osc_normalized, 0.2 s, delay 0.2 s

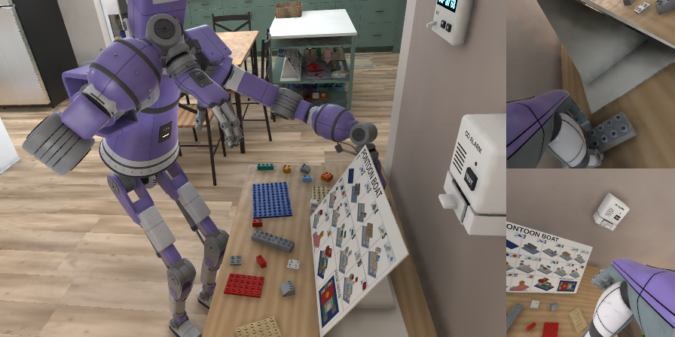R 444 -153 420, 0 0 -100, 100 0 0, 96, tips 15 -12 123, 21 106 124, 4 106 125, -13 107 122. L 637 295 27, 1 20 -98, -66 74 14, 15, tips 16 -27 124, 15 -70 125, 6 -44 66, -10 -41 58. Base. Camera 964 -657 761, -55 65 -52, 79 61 -7

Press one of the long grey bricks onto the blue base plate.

[0.000, 0.000, 0.000, 0.000, 0.000, 0.000, -1.00, 0.000, 0.000, 0.000, 0.000, 0.000, 0.000, 0.000, 0.000, 0.000, 0.000, 0.000, 0.000, -0.094, 0.048, 0.220, 0.028, -0.017, -0.036, 1.00, 0.000, 0.000, 0.000, 0.000, 0.000, 0.000, 0.000, 0.000, 0.000, 0.000, 0.000, 0.000, 0.000, 0.000, 0.000]
